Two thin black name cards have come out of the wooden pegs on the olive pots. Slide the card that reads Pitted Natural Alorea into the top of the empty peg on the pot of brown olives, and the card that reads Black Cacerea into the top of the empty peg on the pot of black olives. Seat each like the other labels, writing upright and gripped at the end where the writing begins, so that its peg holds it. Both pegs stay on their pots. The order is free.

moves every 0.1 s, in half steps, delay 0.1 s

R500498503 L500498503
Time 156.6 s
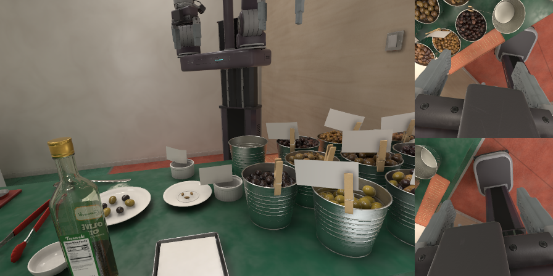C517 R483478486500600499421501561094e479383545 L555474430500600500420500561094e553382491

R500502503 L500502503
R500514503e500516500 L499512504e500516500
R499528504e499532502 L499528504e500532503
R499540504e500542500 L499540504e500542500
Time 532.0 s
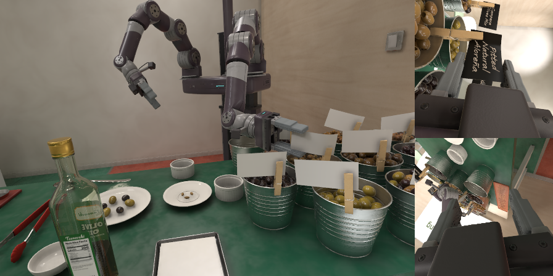C517 R446528479559569457493557582074e440434537 L556545378563511423494402481056e531483461

L499502504
L499504504
L499504504
L499506504497500500500
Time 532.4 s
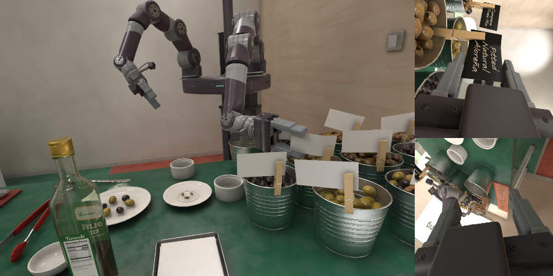C517 R446528479559569457493557582074e440434537 L556546378564510423493402482056e531484461

L500506503
L500506503500500500500
L500506503
hold
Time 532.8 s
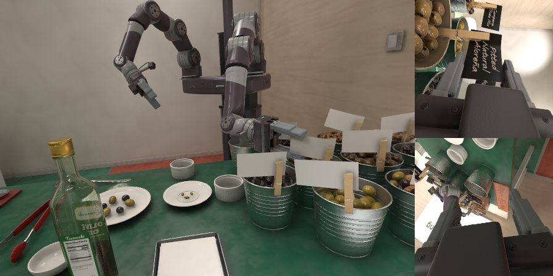C517 R446528479559569457493557582074e440434537 L556548379564509423493402482056e531486461

L500498503
hold
L500498503
hold
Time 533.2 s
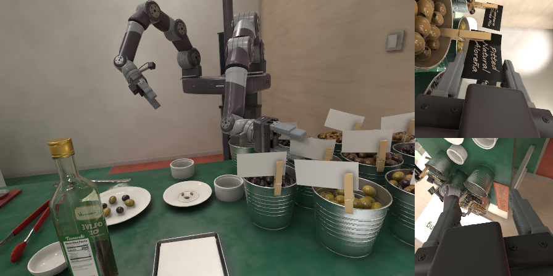C517 R446528479559569457493557582074e440434537 L556549379564509423493402482056e530487461

hold
L500500503
L502502504
L502504504
L500504503
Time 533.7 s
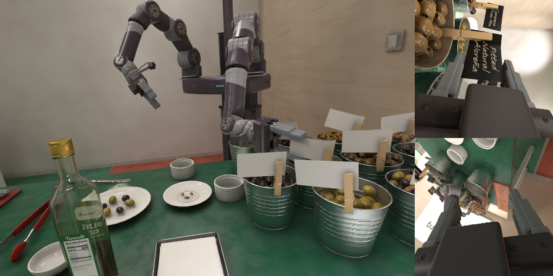C517 R446528479559569457493557582074e440434537 L556549379564509423493402482056e530487461

hold
hold
hold
hold
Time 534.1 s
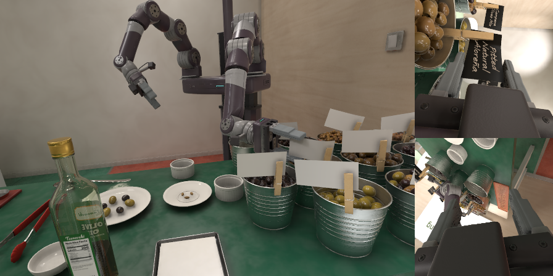C517 R446528479559569457493557582074e440434537 L555550379564509424493402483056e530488461

hold
L502498501500500500496
L500498503500500500509
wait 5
L502498501500500500512
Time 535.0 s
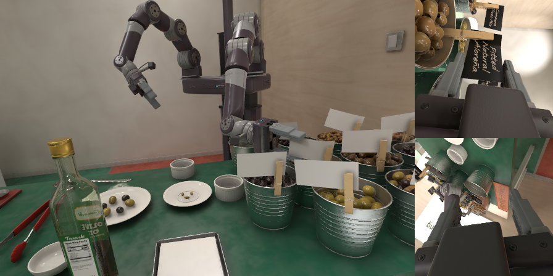C517 R446528479559569457493557582074e440434537 L555550379564509423493402483056e530488461

hold
hold
hold
hold
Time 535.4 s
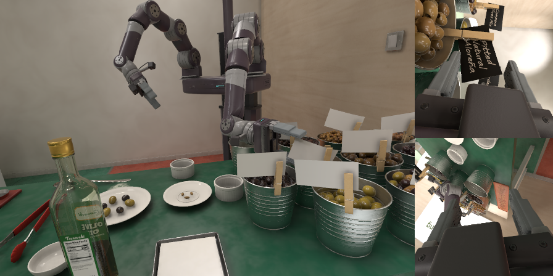C517 R446528479559569457493557582074e440434537 L555550379564509423493402482068e530488461

hold
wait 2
L502498504499498504500
L502498504498494509500
L503498503499490513500
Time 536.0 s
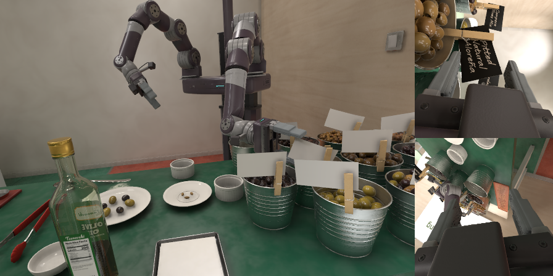C517 R446528479559569457493557582074e440434537 L556550379564510424495402483068e530488461

L506498502498486517500
L507498504498484520500
L507498504498484520500
L507498504498484520500
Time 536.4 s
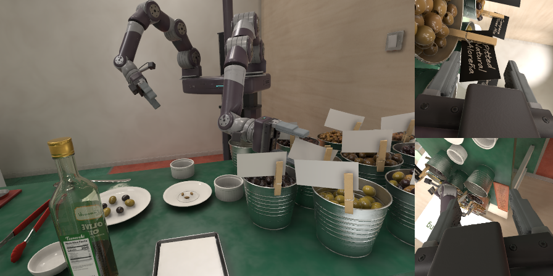C517 R446528479559569457493557582074e440434537 L557550379569517430508402484068e529486461

L505498504497484519500
L505498504497488516500
L505500504498492511497
L502500504500496506496
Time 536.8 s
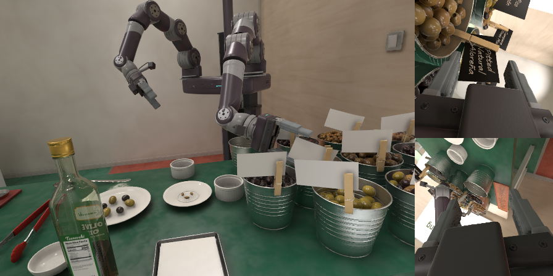C517 R446528479559569457493557582074e440434537 L558550380573525437523403487068e529484460

L499502504500498503500
L500500503500500500497
hold
L500498503
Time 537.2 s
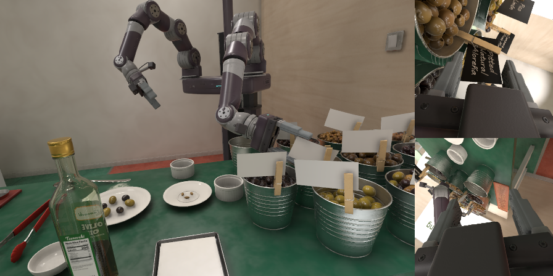C517 R446528479559569457493557582074e440434537 L558551380574528439526404488061e529484460

hold
hold
hold
L502498501500500500497
L502498501500500500496
